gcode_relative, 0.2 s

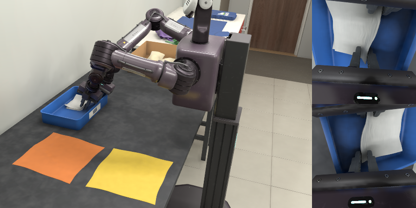R 575 -40 25, 40 10 -91, 91 1 41, 15. L 594 49 25, 41 -10 -91, -91 -1 -41, 15. Base. Camera -188 1429 845, 25 -86 -45, -95 -31 6

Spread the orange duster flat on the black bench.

T1 G91 G1 X-2.1 Y0.6 Z5.0 A0.0 B0.0 C0.0 S17.8
T2 G91 G1 X-1.8 Y-0.2 Z5.1 A0.0 B0.0 C0.0 S17.7
